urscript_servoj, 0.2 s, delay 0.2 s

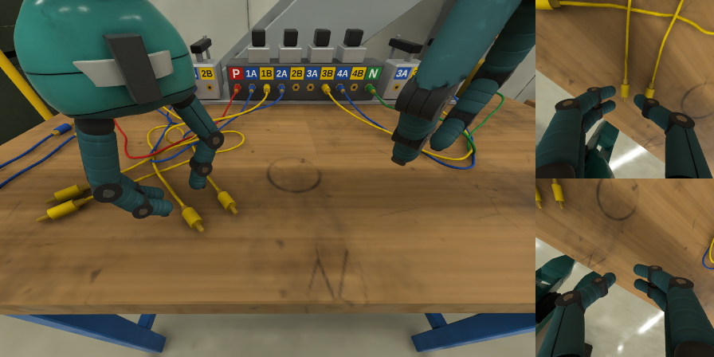R joints 77 55 -59 129 89 -97 140, 329 -125 123, 0 0 -100, 62 -78 0, 24, tips 0 -21 146, 12 20 146, -12 20 146. L joints 83 50 -77 124 82 -84 -136, 333 96 59, 0 1 -100, 67 -74 -1, 25, tips 0 21 145, 12 -20 146, -12 -20 146. Torso joints 483. Base. Head 0 43. Camera 191 0 203, 73 0 -68, 0 -100 0
servoj([1.3478, 0.9517, -1.0293, 2.2428, 1.5484, -1.6966, 2.4502]) # right
rq_move(206) # right
set_thumb([0.000, -0.021, 0.146]) # right
set_index([0.012, 0.020, 0.146]) # right
set_middle([-0.012, 0.020, 0.146]) # right
servoj([1.4500, 0.8739, -1.3465, 2.1692, 1.4324, -1.4712, -2.3809]) # left
rq_move(205) # left
set_thumb([0.000, 0.021, 0.145]) # left
set_index([0.012, -0.020, 0.146]) # left
set_middle([-0.012, -0.020, 0.146]) # left
set_torso([0.483])
set_base([0.000, 0.000, 0.0000])
set_head([0.0006, 0.7508])

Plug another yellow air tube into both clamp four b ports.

servoj([1.3490, 0.9485, -1.0301, 2.2450, 1.5484, -1.6972, 2.4553]) # right
set_index([0.012, 0.019, 0.146]) # right
set_middle([-0.012, 0.021, 0.146]) # right
servoj([1.4457, 0.8722, -1.3499, 2.1674, 1.4260, -1.4686, -2.3812]) # left
set_thumb([0.000, 0.022, 0.145]) # left
set_index([0.012, -0.021, 0.146]) # left
set_head([0.0019, 0.7496])
